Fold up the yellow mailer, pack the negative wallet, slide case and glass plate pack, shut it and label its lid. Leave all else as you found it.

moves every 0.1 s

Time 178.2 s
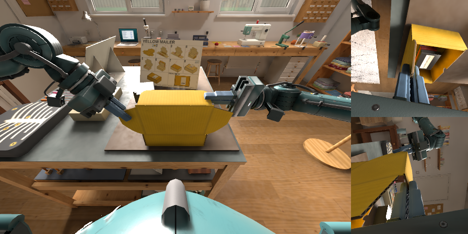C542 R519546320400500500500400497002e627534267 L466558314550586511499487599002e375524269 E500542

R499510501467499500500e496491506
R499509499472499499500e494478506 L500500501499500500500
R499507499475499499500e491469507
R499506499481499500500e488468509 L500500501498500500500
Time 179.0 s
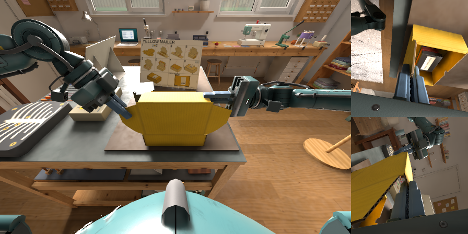C542 R519546323400500500500400501002e623522270 L465558316550587503500496600002e377524272 E500542

R499489504543500500500 L500500504496499500500
R501490501539500500500 L500501503497499500500
R513493500524500500500 L500501501498500500500
R526498501509500500510
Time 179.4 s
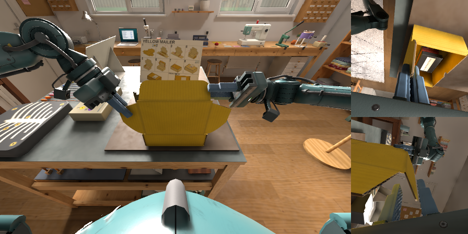C542 R523542324400500500500410457030e625525268 L466558317550587501499499600002e378523274 E500542

R526500500506497496500e507506488
R519500500509494491500e502498495
R515500500518489483500e496485502
R516500499527484476500e491475506
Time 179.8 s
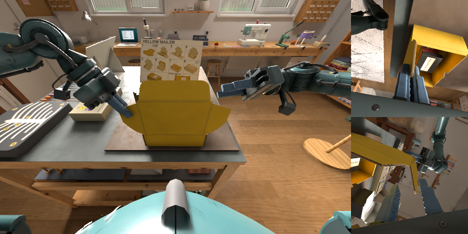C542 R531542324403520489491422438033e626524265 L465558317550587501499499600002e378523274 E500542

R517501497531482471500
R517501495533481469500
R515500492533481469500
R512500489532482471500
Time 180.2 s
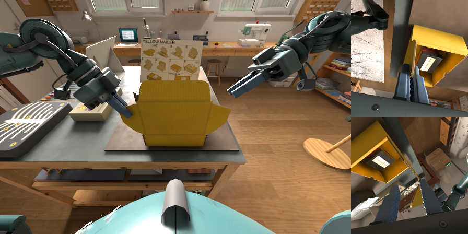C542 R539543321427567487488468406033e622512266 L466558317550587501499499600002e378523274 E500542

R510500488530483473500e496484491
R509500489525485476500
R506500494516491485500
hold
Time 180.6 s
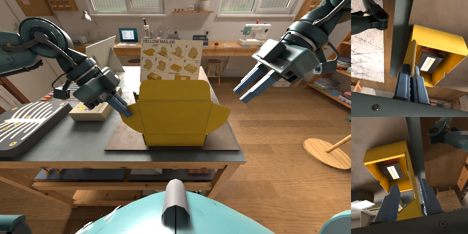C542 R542542317450587500501501400033e620505262 L466558317550587501499499600002e378523274 E500542

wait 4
R499500500
hold
hold
hold
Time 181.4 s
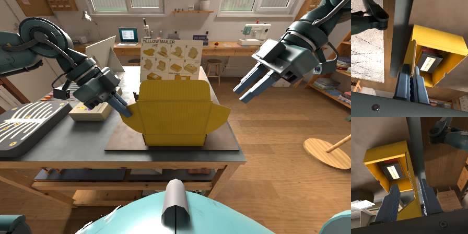C542 R542542317450586500501500400033e620505262 L465558317550587501499499600002e378523274 E500542

R494510499500500500489
R487520499
R484526499
R484527499
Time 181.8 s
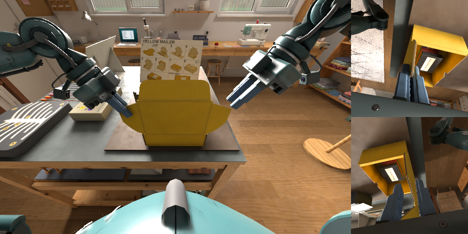C542 R537550316450586500501500400022e619506265 L465558317550587501499499600002e378523274 E500542

R485525499
R487522499500500500478
R492513499
R497504499
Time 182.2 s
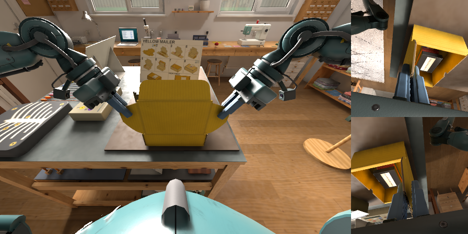C542 R532559316450586500501500400005e618506268 L465558317550587501500499600002e378523274 E500542

hold
hold
hold
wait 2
R500501501500499500500 L501501501499501500500
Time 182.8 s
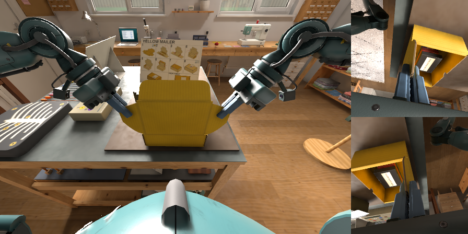C542 R532559316450586500501500400002e618506268 L465558317550587501500499600002e378523274 E500542

R499501503500491500500 L501501503499510500500
R499501506500480500500 L502501506499521500500e511498516
R498501509500468499500 L503501509499532500500e520497526
R496501511500459499500 L505501511499542500500
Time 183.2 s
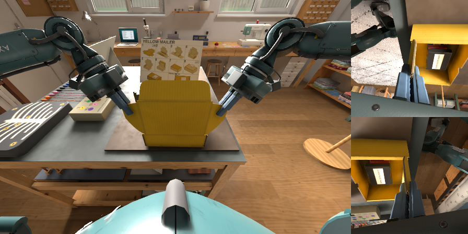C542 R531559319453586481537500407002e614508275 L466558320547587482536500593002e383523280 E500542

R494501512501453499500 L508501511500548500500
R491501512501451499500 L510500511500550500500
R489501510501450500500e452501538 L512500509500550500500
R487501508501450500500 L513500507500550500500e552492531
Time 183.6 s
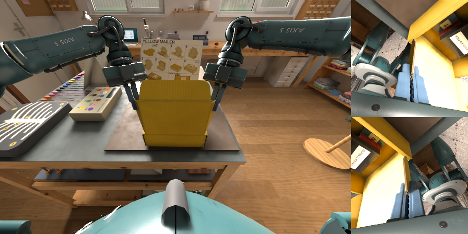C542 R527559323478586453590500457002e596509293 L470558324522586454591500542002e401523297 E500542

R486500505502453500500 L514500504500547500500e550479520
R487500503502457500500 L514500502501543500500e547472512
R489500501501467500500 L511500500501533500500e537474505
R491501500501478499500e477494505 L508500500500521501500e527477499
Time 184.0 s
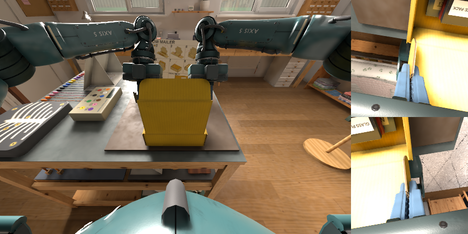C542 R523559324504586449599501511002e579510302 L474558325495586449599499488003e420514303 E500542

R498501499501503499500e497489496 L501501501501496501500e503483494
R504501500502527498500e519490489 L495501501502473501500
R508502499501541499500e536494483 L491501500502459501500
R509502498501544500524e544499479 L490502499501456501524
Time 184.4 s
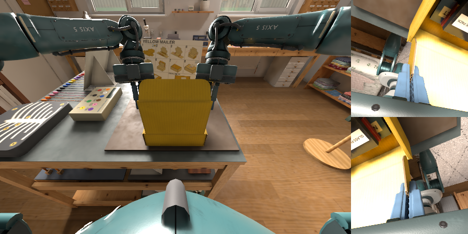C542 R526559323485586452596500471002e585507298 L471558324515586451596500528002e413509299 E500542

R508502497501537500500 L492502498501463501500
R506500498500527500500 L493499499501473501500
R507489503500515500500 L493488504501485501500
R508480509 L492480509500495500500
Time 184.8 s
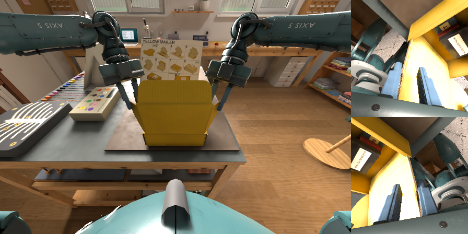C542 R529556324470586460580500441026e597507291 L468555325529587460581500559026e402508292 E500542

R510479510500503502500 L490479510499497498500
R512483507499508506530 L488483507499492494530
R515485501499519513500 L486486501499481487500
R516488494498529520500 L485488494498471480500
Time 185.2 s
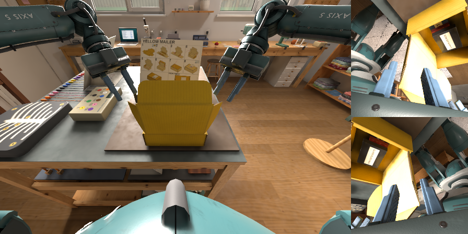C542 R535548326450580467566510425040e605507285 L462548326549580466566491574045e395509287 E500542

R514494484498535525500 L485494485498465475500e440526444
R512501477498537526500 L487500477498463474500
R510504474497537526500 L490504474497463474500
R508506475497536526500 L492507475497464474500
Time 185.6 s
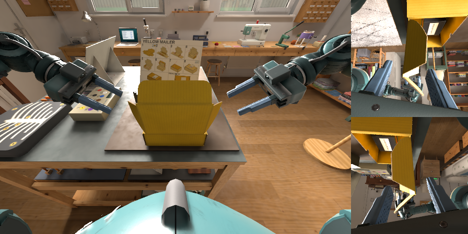C542 R540549316415552504509521403056e629525257 L457548317585552503510479597056e370524258 E500542

R501511481498535525500 L498511481498465475500
R494513487498533524500 L506513487498466476500
R488512497498528520500 L512512497498472480500
R486509505499521515500 L514510505498480485500
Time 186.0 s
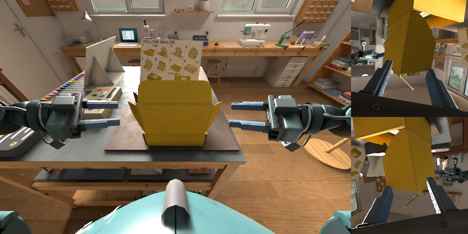C542 R537554312413524543459513410056e634543232 L460553313587524542460487591056e365543233 E500542

R490506506499511509500 L510507506499489492500
hold
hold
L499500501500500500500
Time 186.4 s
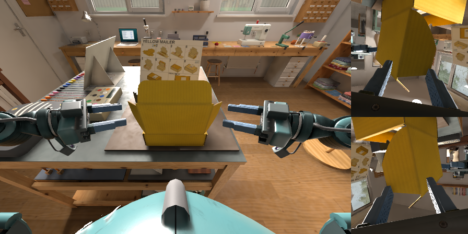C542 R535555313415520548453510412056e634543232 L462554314586520548453489588056e365543232 E500542

hold
R500500501500500500505 L501500500500500500505
R494500503 L506500502
R487500505499500500500 L512500504499500500500
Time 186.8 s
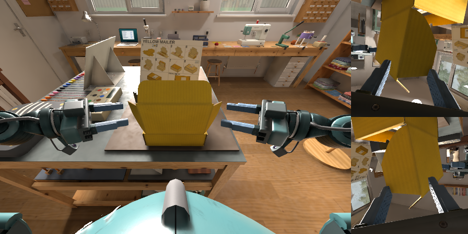C542 R533555314415520548453510412061e634542234 L464554315585520548453490588061e365542234 E500542

R484500505 L516500505
R485500505499500500497 L516500505499500500497
R484500505 L516500504
R483500504499500500492 L516500503499499500492
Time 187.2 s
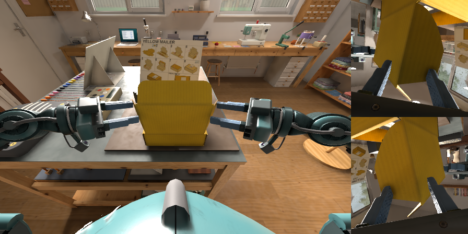C542 R526555316415521548453509412054e634538244 L471554317585521548453491588055e365538243 E500542

R486500504498500500500 L514500504498499500500
R490500506497500500495 L511499506497500500495
R492500509495500500500 L508500509495500500500
R492500511494500500497 L507500511494500500497
